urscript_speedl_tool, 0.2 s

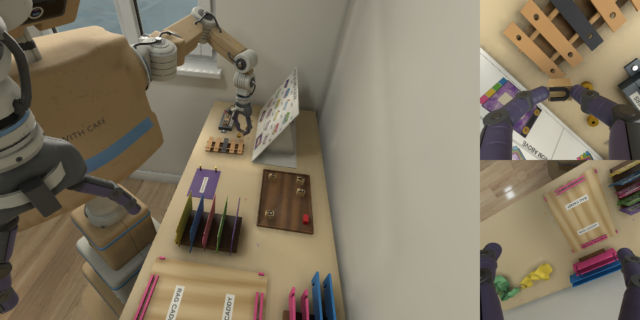R -180 281 147, 0 100 0, 61 0 79, 126, tips 0 -74 146, 0 74 147. L 32 663 909, 0 100 -1, -68 0 73, 22, tips 0 19 146, 0 -20 146. Base. Camera 737, 2 68 73, 100 -4 0

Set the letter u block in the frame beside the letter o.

speedl(in_tool([-0.001, -0.001, 0.002, 0.00, 0.00, 0.00]), a=5) # right
rq_move(0) # right
set_thumb([0.000, 0.000, 0.000]) # right
set_index([0.000, 0.000, 0.000]) # right
speedl(in_tool([-0.158, 0.224, 0.004, 0.00, -0.01, -1.01]), a=5) # left
rq_move(239) # left
set_thumb([0.000, 0.000, 0.000]) # left
set_index([0.000, 0.000, 0.000]) # left
set_base([0.000, 0.000, 0.00])
